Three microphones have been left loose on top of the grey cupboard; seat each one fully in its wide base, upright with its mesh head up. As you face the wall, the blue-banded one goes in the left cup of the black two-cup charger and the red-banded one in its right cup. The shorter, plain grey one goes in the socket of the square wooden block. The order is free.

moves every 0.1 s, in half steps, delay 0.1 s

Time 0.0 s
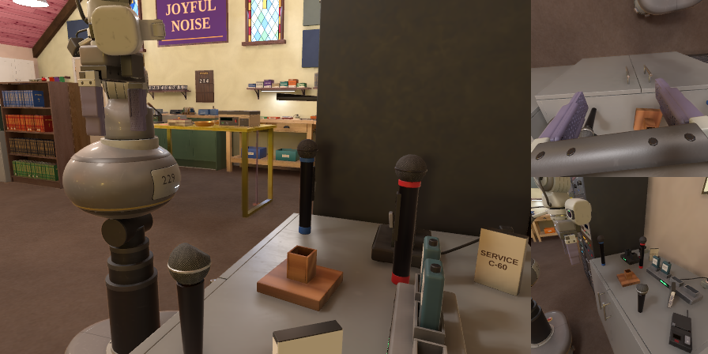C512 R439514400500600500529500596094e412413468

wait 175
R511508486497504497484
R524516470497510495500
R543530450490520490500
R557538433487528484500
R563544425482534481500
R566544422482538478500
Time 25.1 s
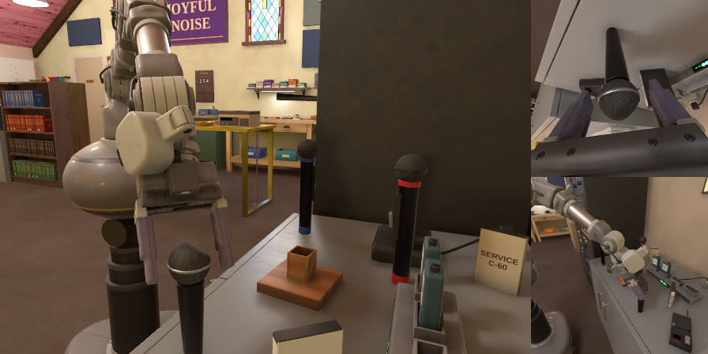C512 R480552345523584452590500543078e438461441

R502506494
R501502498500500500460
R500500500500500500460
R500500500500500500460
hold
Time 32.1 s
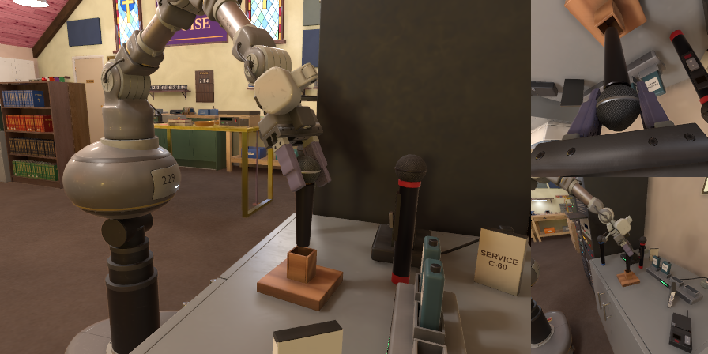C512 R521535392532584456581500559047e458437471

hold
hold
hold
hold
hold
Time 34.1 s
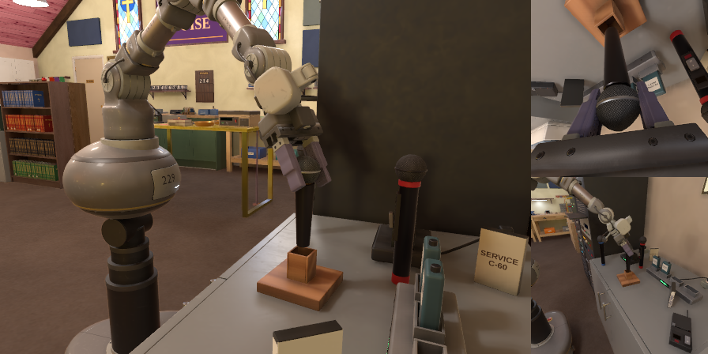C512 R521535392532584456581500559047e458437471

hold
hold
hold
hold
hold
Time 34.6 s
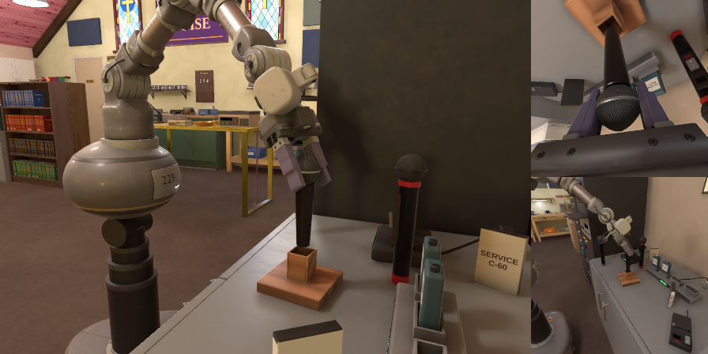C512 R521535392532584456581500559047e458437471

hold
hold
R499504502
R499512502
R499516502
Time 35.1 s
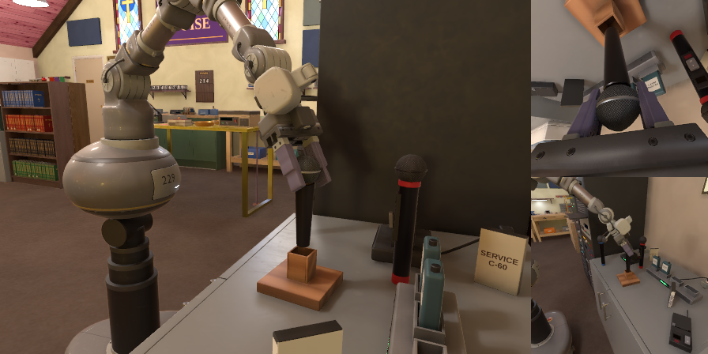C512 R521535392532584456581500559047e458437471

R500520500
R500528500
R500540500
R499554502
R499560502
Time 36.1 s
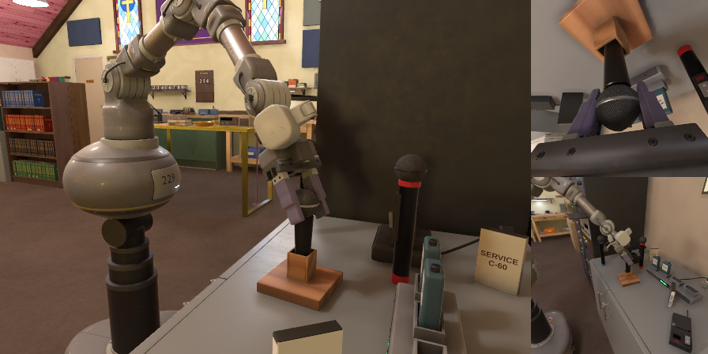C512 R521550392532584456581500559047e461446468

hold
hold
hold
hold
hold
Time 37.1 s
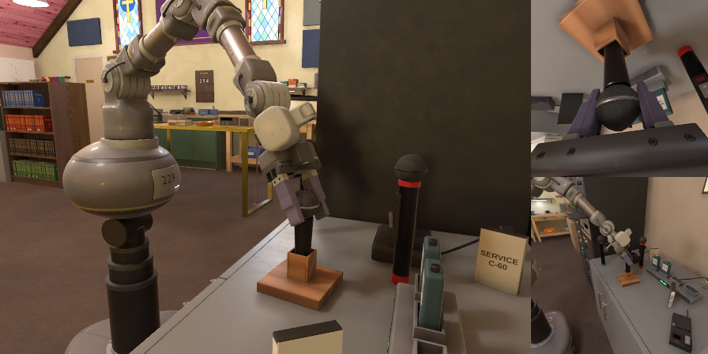C512 R521550392532584456581500559047e461446468

hold
hold
R500504500502500501520
hold
hold
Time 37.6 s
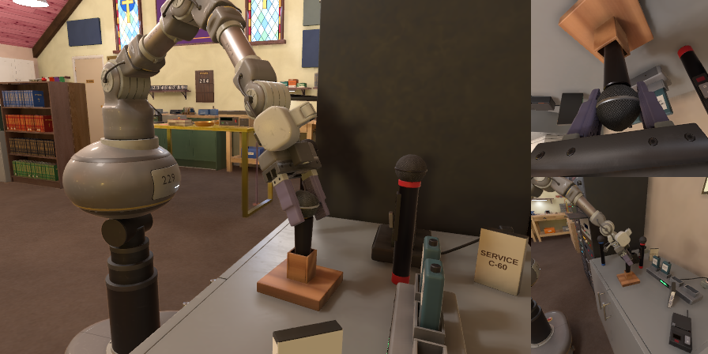C512 R521550392532584456581500559047e461446468

R499504502500500500500
hold
hold
hold
R500486500
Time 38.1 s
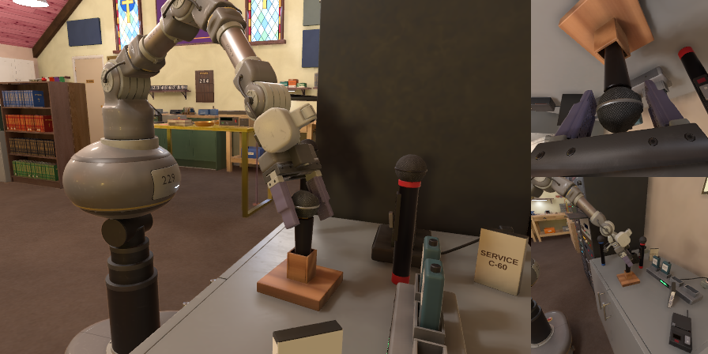C512 R521551392532584456581500559067e462446468

R500468500
R500440500
R502418501
R521404506498494499500
R543402514497488497500
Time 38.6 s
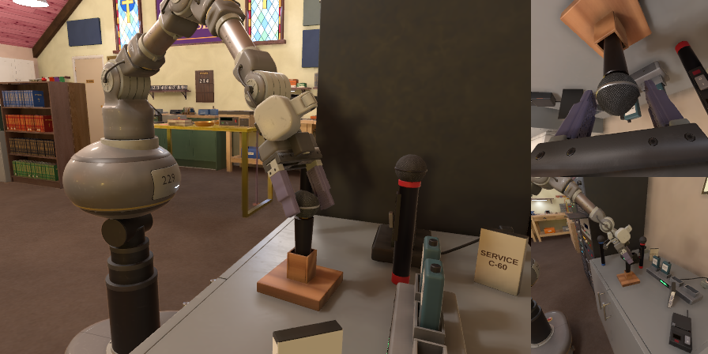C512 R521544392532584456581500559067e460442469

R575412522495480496500
R601426530495474493511
R620440535493470492500
R630450540492466491500
R630458540492468491500
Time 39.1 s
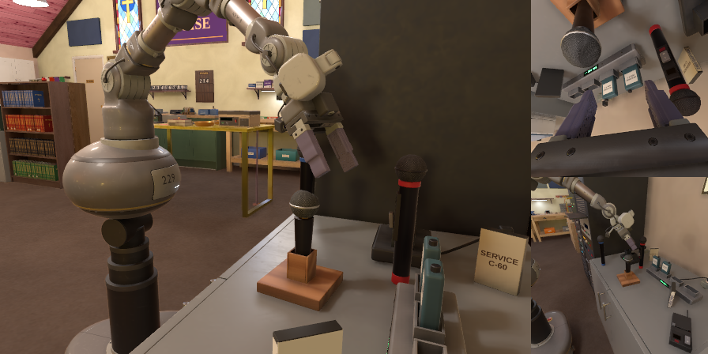C512 R534528396539582458573500568067e460438472

R624462538492472491500
R605472533495478493500
R582478525497484495500
R553486517
R528492510
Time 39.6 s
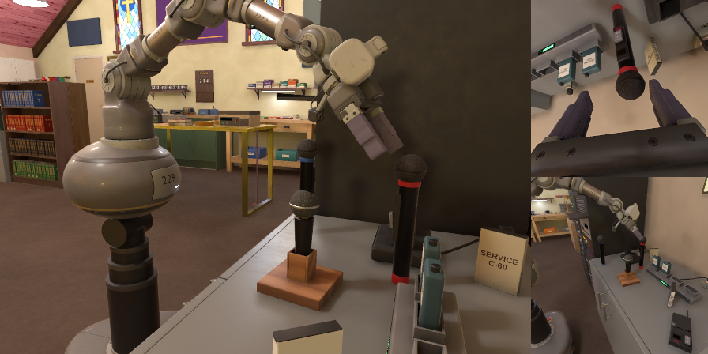C512 R556522402549579463560500580078e465445473

hold
hold
hold
hold
hold
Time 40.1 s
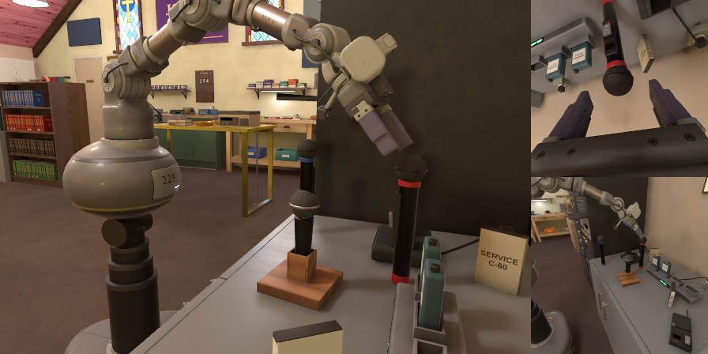C512 R560521403551578464558500581078e466447473

hold
hold
hold
hold
hold
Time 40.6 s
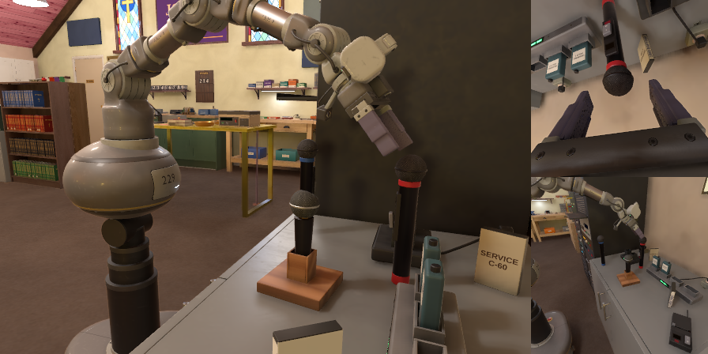C512 R560521403551578464558500581078e466447473

hold
hold
hold
hold
hold
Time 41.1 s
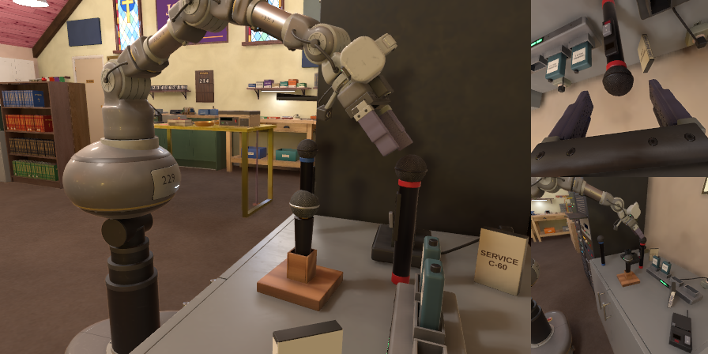C512 R560521403551578464558500581078e466447473

hold
hold
hold
hold
R500498500
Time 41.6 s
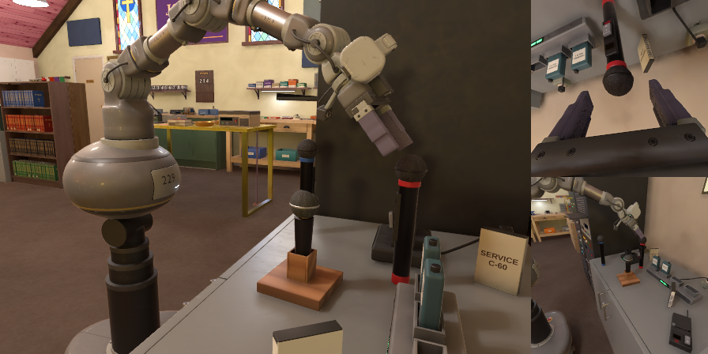C512 R560521403551578464558500581078e466447473

hold
hold
hold
hold
hold
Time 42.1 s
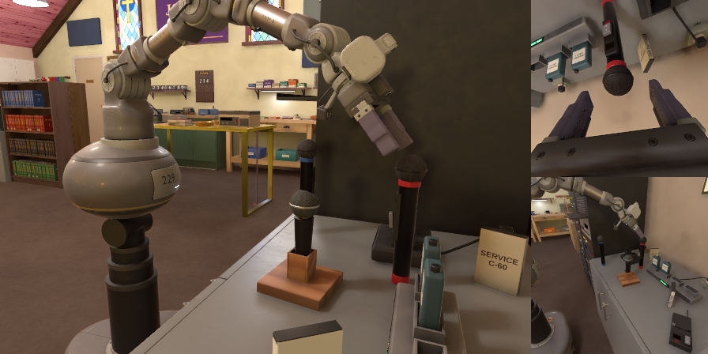C512 R560521403551578464558500581078e466447473

hold
hold
hold
hold
hold
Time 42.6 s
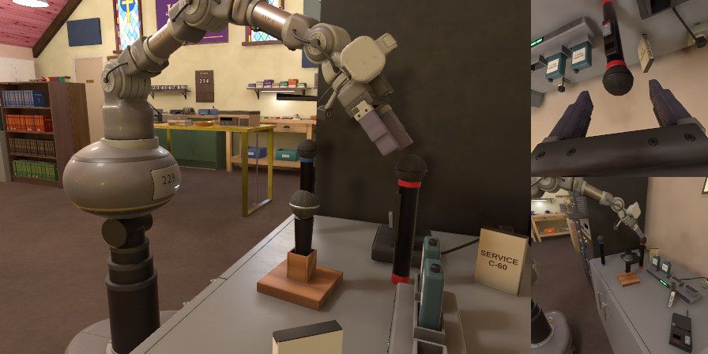C512 R560521403551578464558500581078e466447473

hold
hold
hold
hold
R501502498
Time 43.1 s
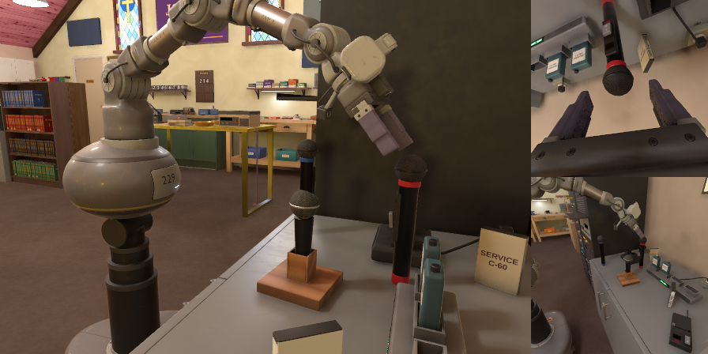C512 R560521403551578464558500581078e466447473

R508516493
R517532485
R529552477
R535562472
R534558474498500499500
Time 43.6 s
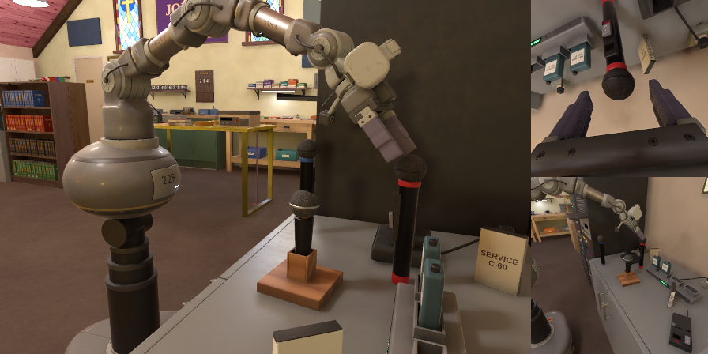C512 R562524401551578464558500581078e468452471

R529548477
R518528487
hold
hold
R500502500500500500460
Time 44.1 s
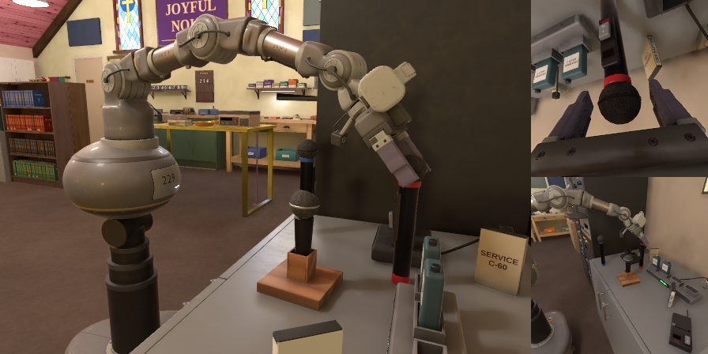C512 R567533397551578463558500581078e471466468

R500500500500500500460
R500500500500500500460
hold
R500498500500500500460
R500498500500500500460
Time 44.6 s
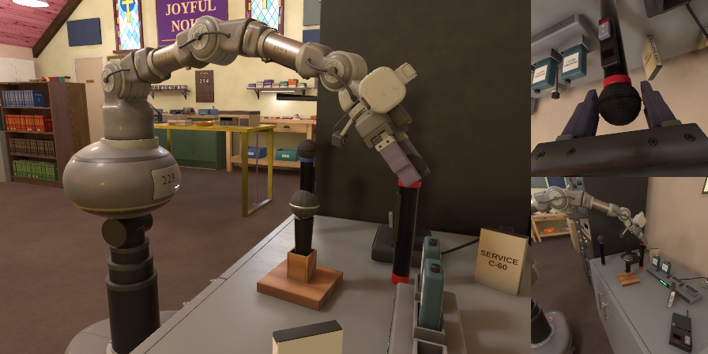C512 R567533397551578463558500581051e471467468

R500498500500500500490
R499498502500500500490
R499498502500500500490
hold
hold
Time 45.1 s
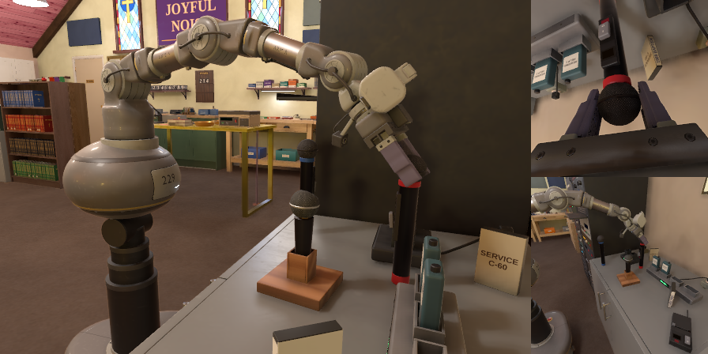C512 R567533397551578463558500581051e471467468

hold
hold
hold
hold
hold
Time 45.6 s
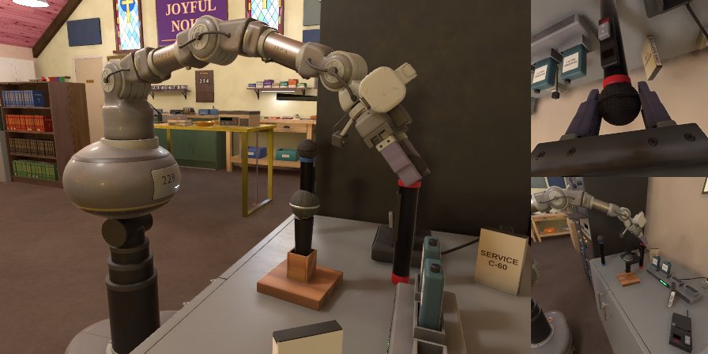C512 R567533397551578463558500581051e471467468

hold
hold
hold
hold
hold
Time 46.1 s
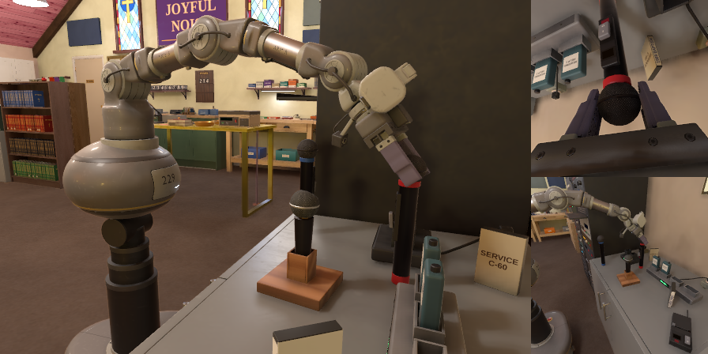C512 R567533397551578463558500581051e471467468

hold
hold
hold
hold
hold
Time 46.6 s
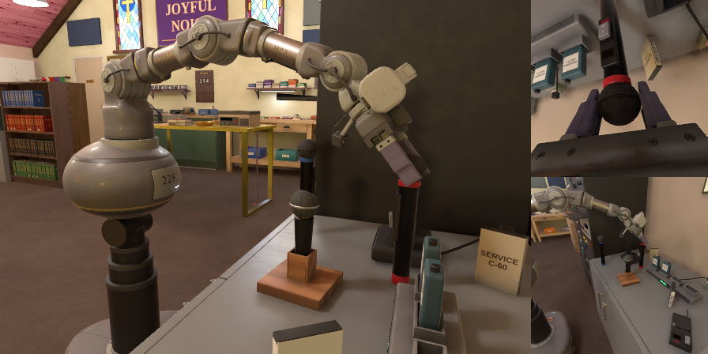C512 R567533397551578463558500581051e471467468

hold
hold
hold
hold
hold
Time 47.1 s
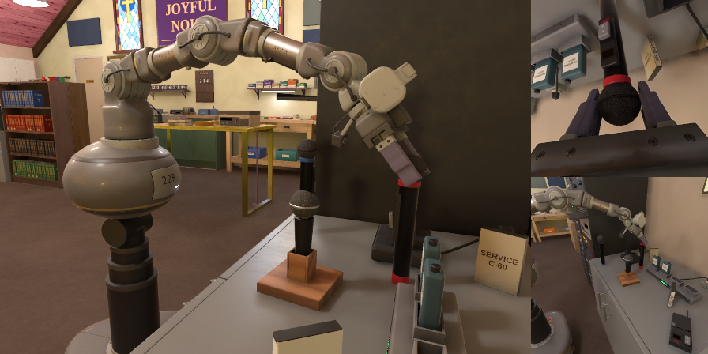C512 R567533397551578463558500581051e471467468

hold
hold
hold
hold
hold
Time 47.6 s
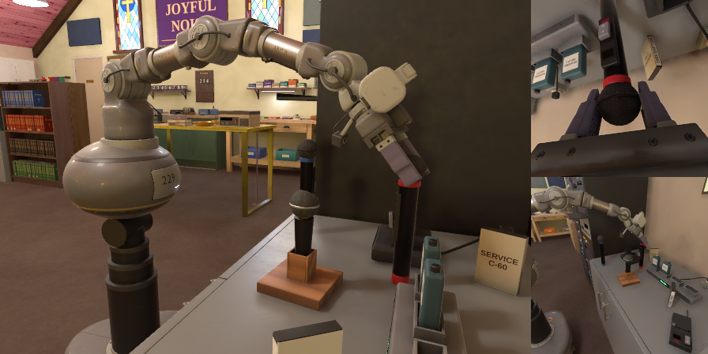C512 R567533397551578463558500581051e471467468

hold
R500482500
R500462500
R502428504
R502400510
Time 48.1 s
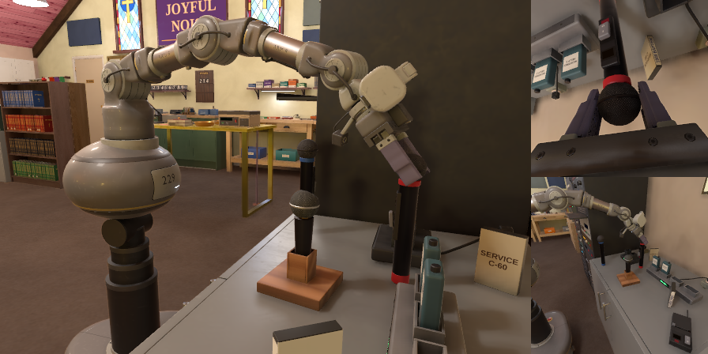C512 R567532397551578463558500581051e471466468

R509380528
R515376548
R525398574
R533430596
R536466606
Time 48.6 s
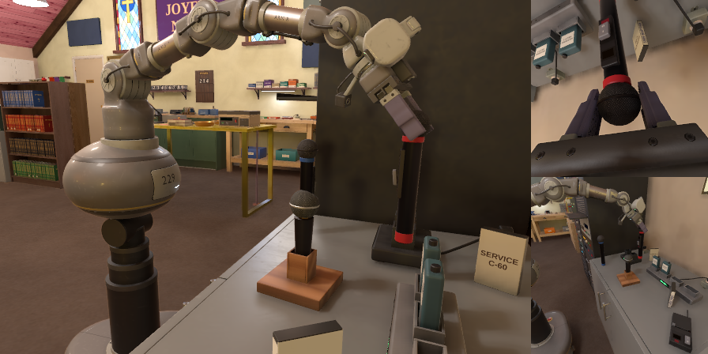C512 R569512403551578463558500581051e470456473

R535490603
R527508581
R519516556
R511518532
hold
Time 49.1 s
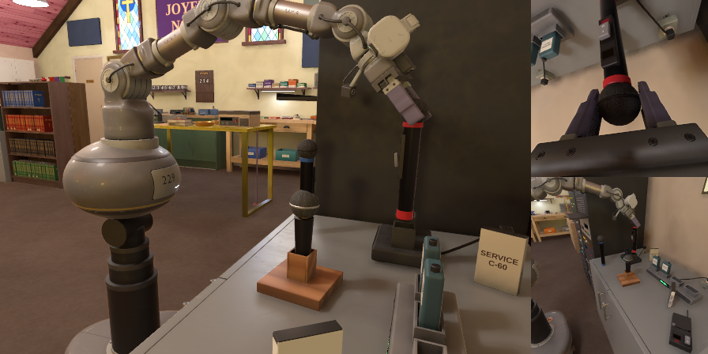C512 R575510420551578463559500581051e473449484

hold
hold
hold
hold
hold
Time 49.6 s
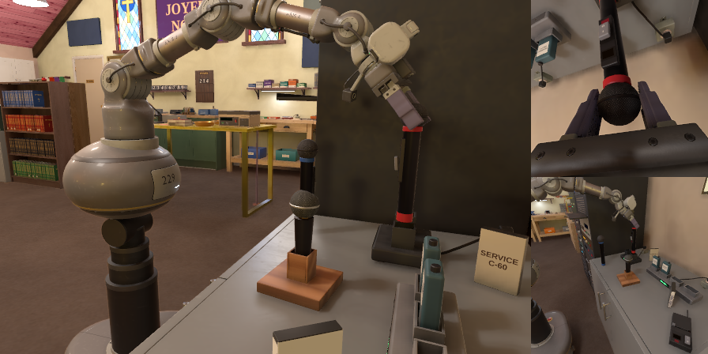C512 R576511422551578463558500581051e474449485

hold
hold
hold
hold
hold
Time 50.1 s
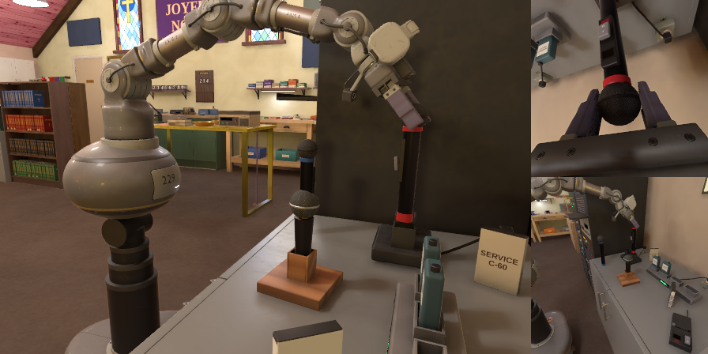C512 R576511422551578463558500581051e474449485

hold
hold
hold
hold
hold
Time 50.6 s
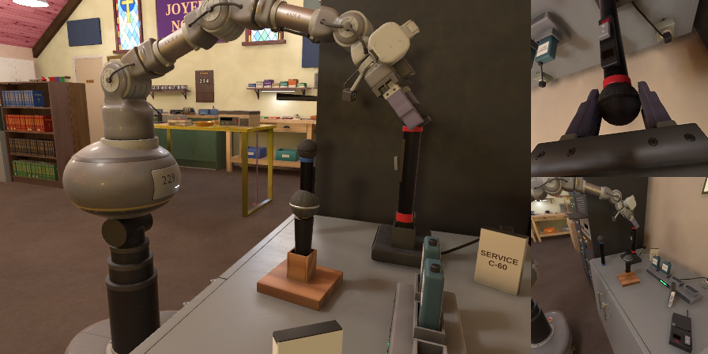C512 R576511422551578463558500581051e474449485

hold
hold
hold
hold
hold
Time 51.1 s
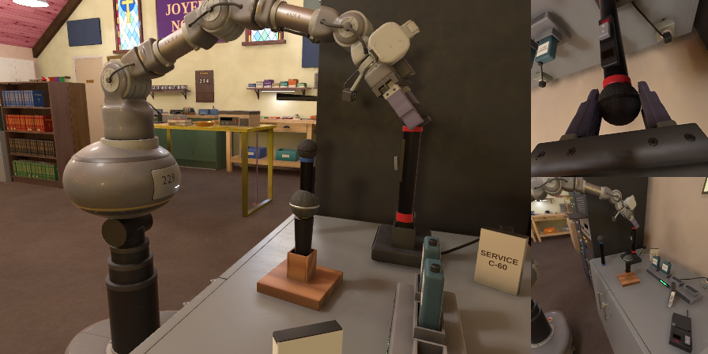C512 R576511422551578463558500581051e474449485

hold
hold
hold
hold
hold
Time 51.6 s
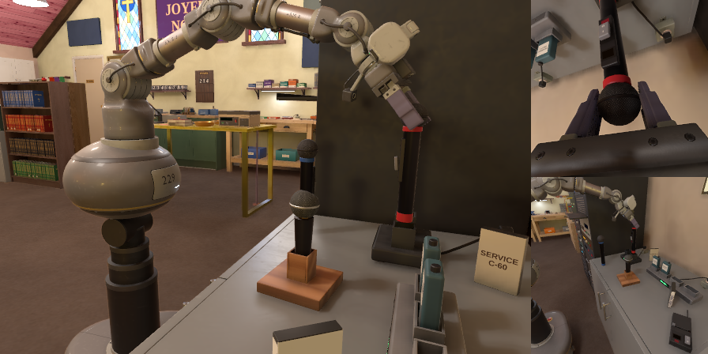C512 R576511422551578463558500581051e474449485

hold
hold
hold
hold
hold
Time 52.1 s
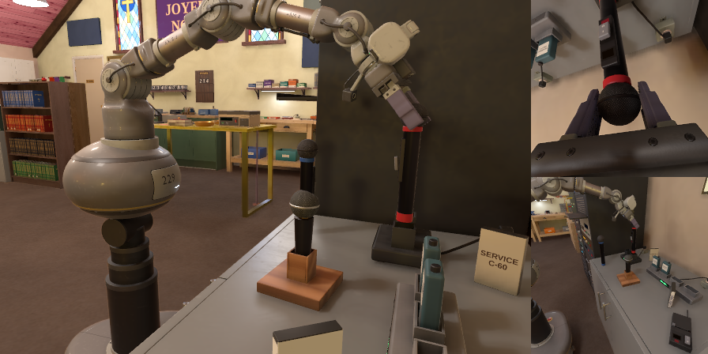C512 R576511422551578463558500581051e474449485

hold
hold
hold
R500502500
R500508500
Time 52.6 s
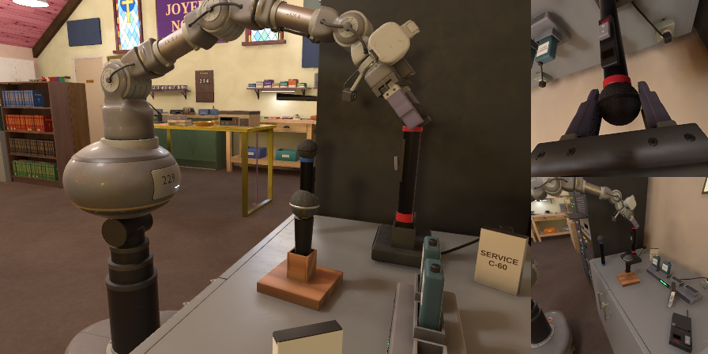C512 R576511422551578463558500581051e474449485

R501516498
R500520500
hold
R499508502
hold
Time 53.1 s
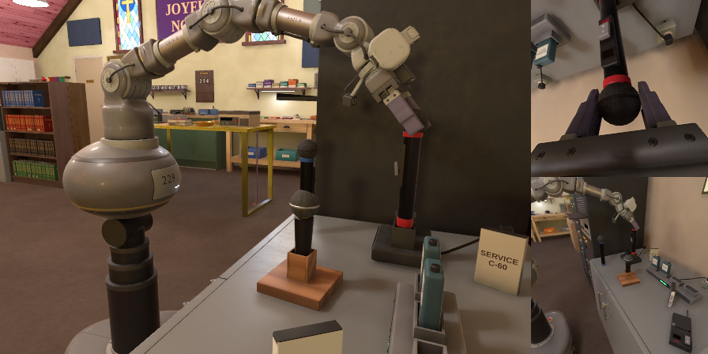C512 R576514421551578463558500581051e475451484

hold
hold
hold
hold
hold
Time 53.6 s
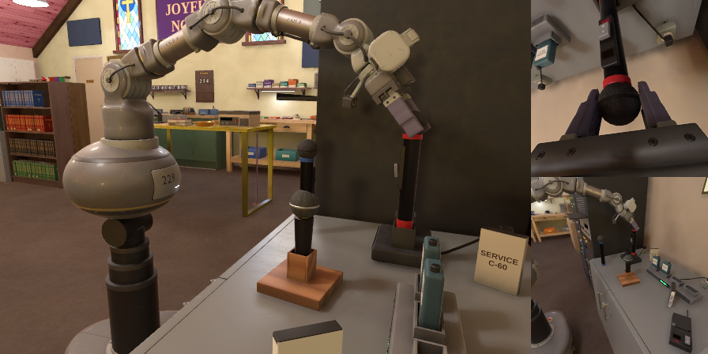C512 R576515421551578463558500581051e475451484

hold
R500510500
R500526500
R500542500
R499550502
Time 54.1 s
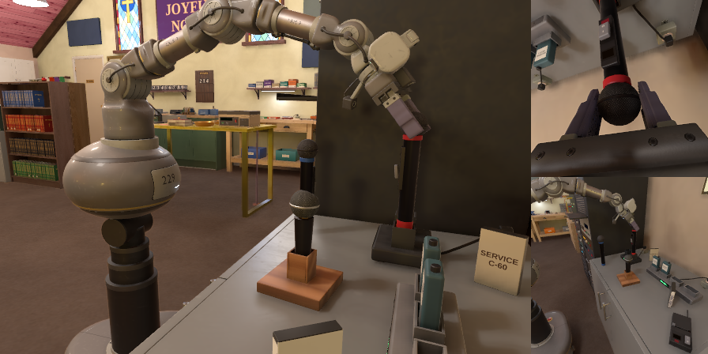C512 R576516421551578463558500581051e475452484

R499546502
R497536500
R497522500
hold
hold
